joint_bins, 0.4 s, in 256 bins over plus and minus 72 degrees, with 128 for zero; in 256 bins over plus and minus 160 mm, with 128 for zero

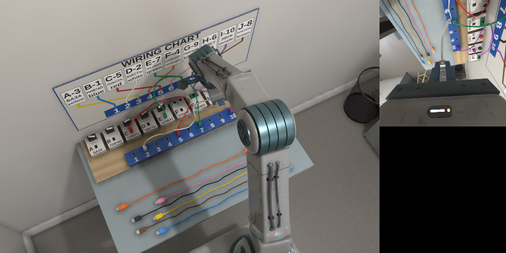R joints 15 28 9 99 -22 61 -74, 542 -128 289, -12 -25 -96, 98 -20 -7, 14. Torso joints 590. Base. Camera 41 237 1358, 39 -20 -90, -44 -90 1

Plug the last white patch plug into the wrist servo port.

127 137 140 110 147 132 122 0 128 128 128 128
